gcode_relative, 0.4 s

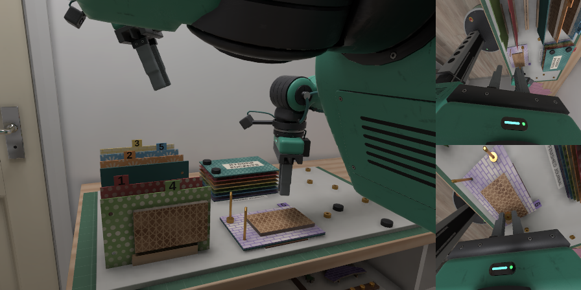R 438 -7 943, -1 1 -100, 92 -40 -1, 16. L 437 261 1176, -14 -34 -93, 92 -40 1, 28. Base. Camera -116 355 1211, 91 -33 -26, -34 -94 2

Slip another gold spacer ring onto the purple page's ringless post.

T1 G91 G1 X-23.9 Y43.5 Z16.8 A-0.5 B0.4 C-15.7 S12.3
